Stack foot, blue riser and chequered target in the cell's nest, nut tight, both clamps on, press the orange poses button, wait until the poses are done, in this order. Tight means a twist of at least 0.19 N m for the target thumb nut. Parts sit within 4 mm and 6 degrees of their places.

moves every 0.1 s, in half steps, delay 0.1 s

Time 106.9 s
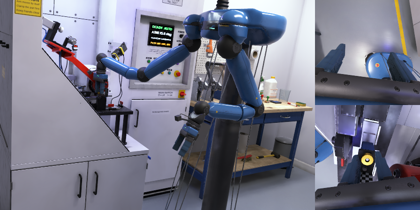C512 R413602759500600500409500542034e486559732 L540628583462590481482512598094e635573628

R502500500500384500500
R500498500500384500500
R500498500500384500500
R500500500500384500500
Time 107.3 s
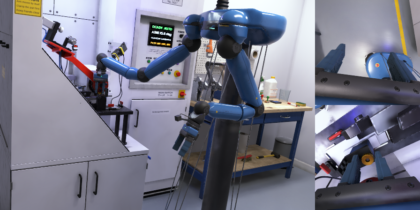C512 R413602759500600500410500456034e487559732 L540628583462590481482512598094e635573628

R500500500500382500500
R500500500500382498500
R500500500500384498500
R500498500500384500500
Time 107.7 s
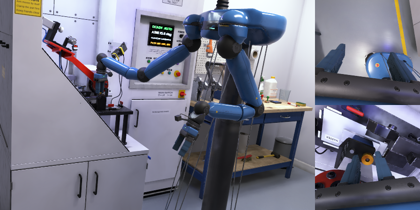C512 R413602759500600500479500402034e486559732 L540628583462590481482512598094e635573628

R500498500500384500500
R502500500500384500500
R500500500498382500500
R500500500498384500500
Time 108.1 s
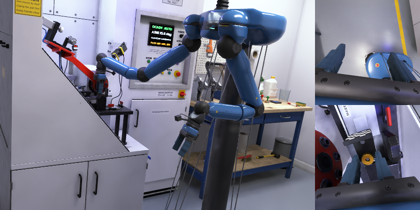C512 R413602759500600500563500422034e486559732 L540628583462590481482512598094e635573628

R500498500500384500500
R502500500500382500500
R500500500500382502500
R500500500500384502500
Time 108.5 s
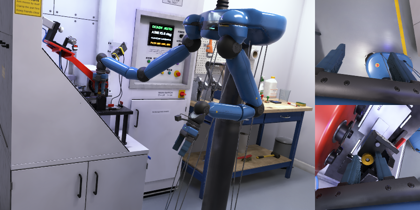C512 R413602759500600500600500501034e486559732 L539628583462590481482512598094e635573628

R500500500500392500466
R500498500500434500500
R500498500500478500500
R502500500500496500500
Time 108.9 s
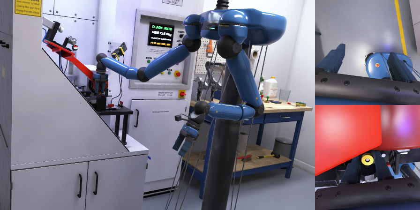C512 R413602759500600500581500559025e486559732 L540628583462590481482512598094e635573628

R500500500500508500500
R500500500500550500500
R500500500500594500500
R500500500500614500500
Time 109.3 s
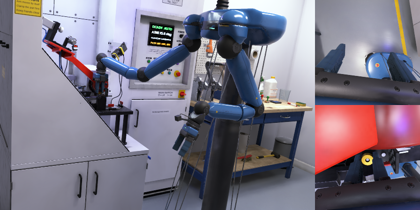C512 R413602759500600500589500546025e486559732 L540628583462590481482512598094e635573628

R500500500500616500500
R500500500500616500500
R500500500500616500500
R500500500500616500500
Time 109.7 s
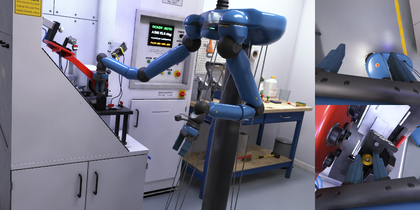C512 R413602759500600500587500451025e487559732 L540628583462590481482512598094e635573628

R500500500500618500500
R500500500500618498500
R500500500500616498500
R500500500500616500500
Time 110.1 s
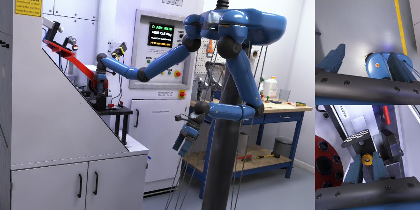C512 R413602759500600500516500401025e486559732 L540628583462590481482512598094e635573628

R500500500500616500500
R500500500500618500500
R500500500500618500500
R500500500500616500500
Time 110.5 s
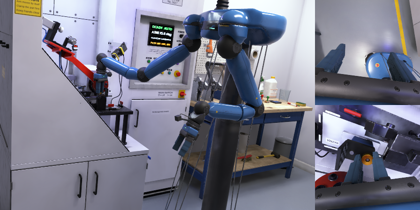C512 R413602759500600500433500426025e487559732 L540628583462590481482512598094e635573628

R500500500500616500500
R500500502500618500500
R500500502500618500500
R500500502500616500500
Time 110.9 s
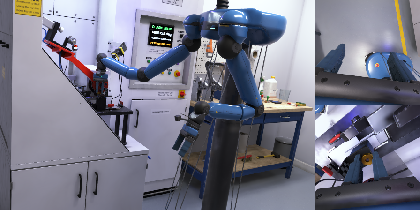C512 R413602759500600500400500506025e487559732 L540628583462590481482512598094e635573628

R500500502500616500500
R500500502500616498500
R500500500500608498510
R500500500500568500509
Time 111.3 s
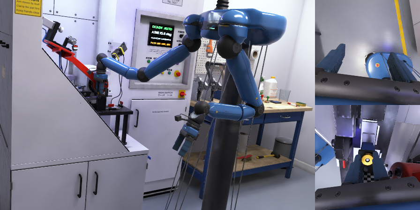C512 R413602759500600500441500581025e486559732 L540628583462590481482512598094e635573628

R502500500500524500500
hold
hold
hold
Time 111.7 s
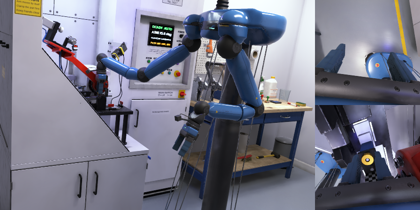C512 R413603759500600500459500591034e487559732 L539628583462590481482512598094e635573628

hold
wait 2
R498500500500450500500
R498500500500400500500
R498500500500384500500
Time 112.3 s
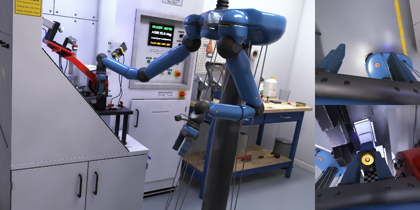C512 R413603759500600500436500577034e486559732 L540628583462590481482512598094e635573628

R500500500500384500500
R502498500500384500500
R502500500500384500500
R500500500500384500500
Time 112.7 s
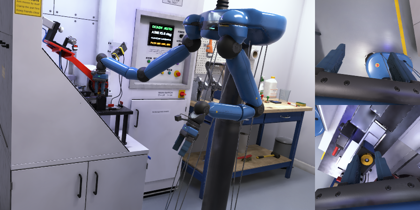C512 R413602759500600500400500499034e486559732 L540628583462590481482512598094e635573628

R500500500500384500500
R500498500500384500500
R500498500500382500500
R500500500500382500500
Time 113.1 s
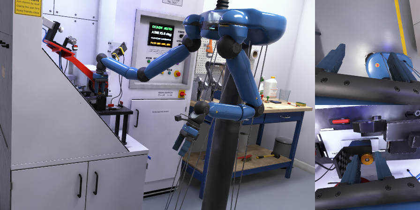C512 R413603759500600500438500421034e486559732 L540628583462590481482512598094e635573628

R500500500500384500500
R500500500500384500500
R500498500500384500500
R502498500500384500500
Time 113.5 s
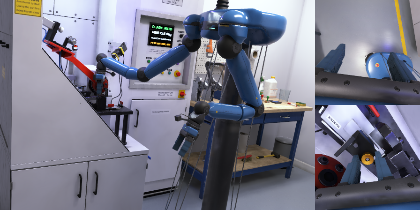C512 R413603759500600500523500403034e486559732 L540628583462590481482512598094e635573628

R502500500500384500500
R500500500500382500500
R500500500500384500500
R500500500500384500500
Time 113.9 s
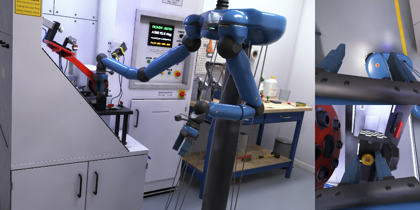C512 R413602759500600500590500457034e486559732 L540628583462590481482512598094e635573628

R500500500500384500500
R500498500500384500500
R500500498500392500466
R500500498500432500500
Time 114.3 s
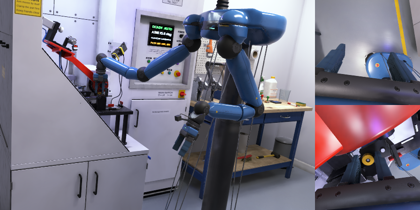C512 R413603759500600500591500542034e486559732 L539628583462590481482512598094e635573628

hold
hold
hold
hold
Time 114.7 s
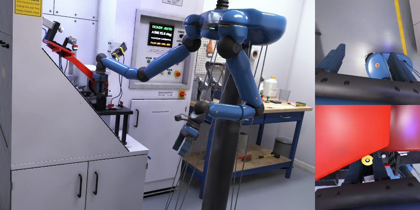C512 R413603759501600500580500559025e486559732 L540628583462590481482512598094e635573628

R500500500500508500500
R500500500500550502500
R500500500500594502500
R500500500500612500500
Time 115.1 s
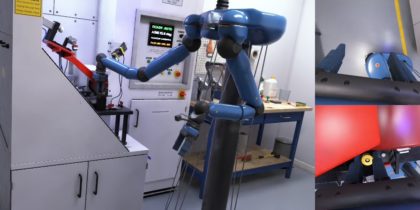C512 R413603759500600500593500536025e486559732 L540628583462590481482512598094e635573628

R500500500500616500500
R500500500500616500500
R500500500500616500500
R500500500500618500500
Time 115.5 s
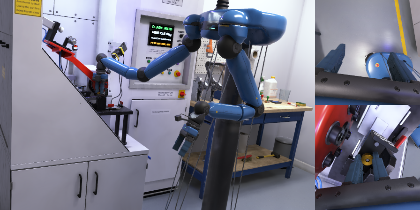C512 R413603759500600500592500461025e486559732 L540628583462590481482512598094e635573628

R500500500500618500500
R500500500500616500500
R500500500500616500500
R500500500500616500500
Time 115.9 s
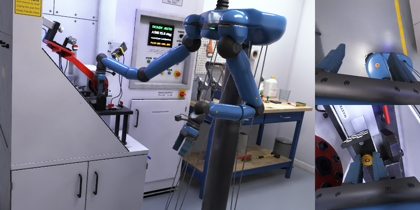C512 R413603759500600500527500404025e486559732 L540628583462590481482512598094e635573628

R500500500500616500500
R500500500500618500500
R500500502500618500500
R500500502500618500500
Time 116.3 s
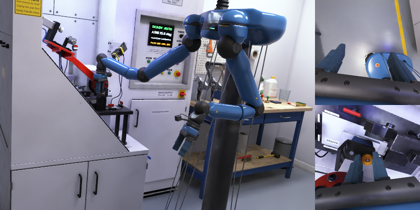C512 R413603759500600500433500426025e487559732 L540628583462590481482512598094e635573628

R500500502500618500500
R500500502500616498500
R500500502500616498500
R500500502502616500500
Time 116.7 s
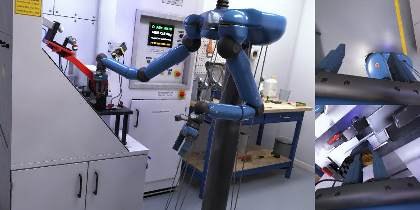C512 R413603759500600500400500505025e486559732 L540628583462590481482512598094e635573628

R500500502502618500500
R500500502500618500500
R500500502500608500510
R500500502500566500500
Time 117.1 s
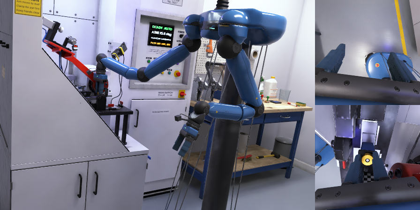C512 R413603759500600500441500581025e486559732 L539628583462590481482512598094e635573628

R500500502500524500500
hold
hold
hold
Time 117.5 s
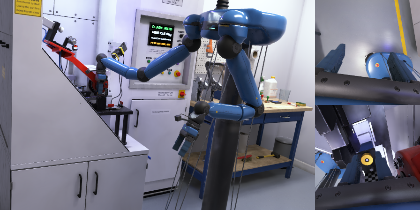C512 R413603760500600500459500591035e486559732 L539628583462590481482512598094e635573628

R502498498
hold
hold
hold
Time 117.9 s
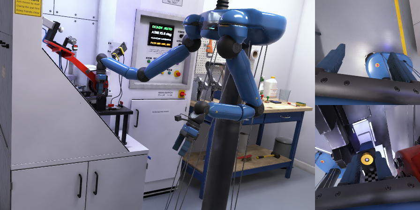C512 R413603759500600500459500591035e487559732 L540628583462590481482512598094e635573628

hold
R500500500500450500500
R500500500500400500500
R500500500500384500500
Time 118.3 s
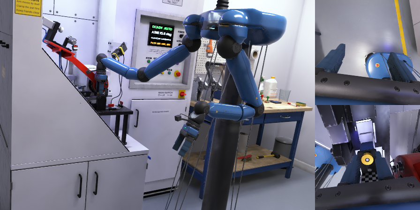C512 R413603759500600500428500570035e486559732 L540628583462590481482512598094e635573628

R500498500500384500500
R500498500500384500500
R500500500500382500500
R500500500500382500500
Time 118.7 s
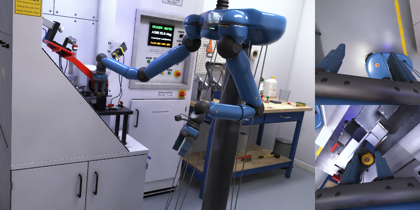C512 R413603759500600500400500499035e486559732 L540628583462590481482512598094e635573628

R502500500500384500500
R502498500500384500500
R500498500500384500500
R500500500500384500500
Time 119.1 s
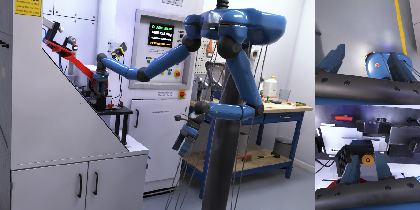C512 R413603759500600500439500421035e487559732 L540628583462590481482512598094e635573628

R500500500500384500500
R500500500500384500500
R500498500500382500500
R500498500500382500500
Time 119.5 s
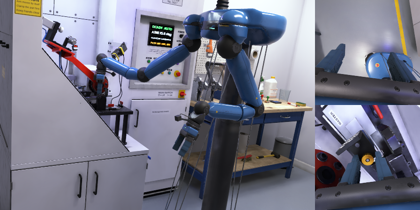C512 R413603759500600500523500403035e487559732 L540628583462590481482512598094e635573628

R500500500500384500500
R500500500500384500500
R500500500500384500500
R502500500500384500500
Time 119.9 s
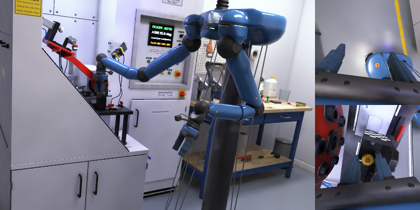C512 R413603759500600500595500467035e486559732 L540628583462590481482512598094e635573628

R502500500500382500500
R500500500500382500500
R500498498500392500466
R500498498500434500500
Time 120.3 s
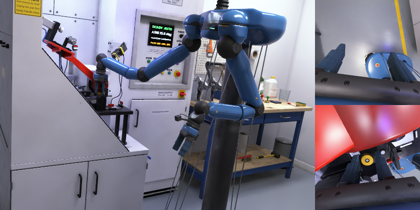C512 R413603759501600500586500551035e486559732 L540628583462590481482512598094e635573628

R500500500500476500500
hold
hold
hold
R500500500500510502500
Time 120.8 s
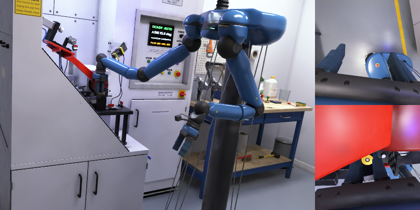C512 R413603759501600500580500560025e486559732 L540628583462590481482512598094e635573628

R500500500500550502500
R500500500500594500500
R500500500500614500500
R500500500500616500500
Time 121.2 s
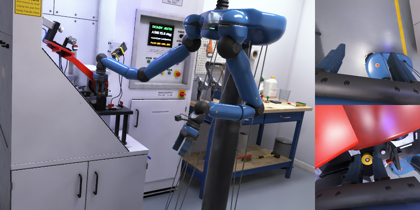C512 R413603759500600500599500516025e486559732 L540628583462590481482512598094e635573628

R500500500500616500500
R500500502500616500500
R500500502500618500500
R500500500500618500500
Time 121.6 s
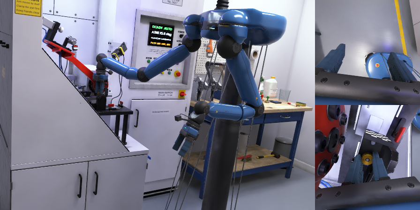C512 R413603759500600500574500433025e486559732 L540628583462590481482512598094e635573628

R502500500500616500500
R502500500500616500500
R502500500500616500500
R502500500500618500500
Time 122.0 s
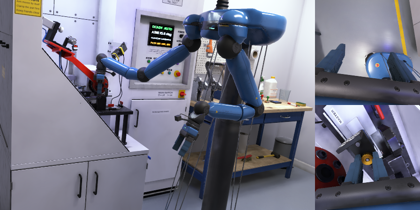C512 R413603759500600500494500400025e487559732 L539628583462590481482512598094e635573628

R502500500500618500500
R502500500500616498500
R502500500500616498500
R502500500500618500500
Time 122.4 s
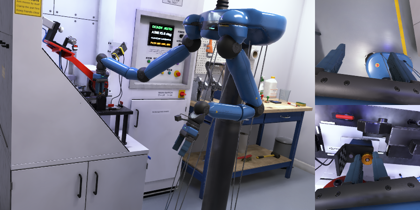C512 R413603759500600500418500442025e486559732 L539628583462590481482512598094e635573628

R502500500500616500500
R502500500500616500500
R500500500500618500500
R500500500500618500500
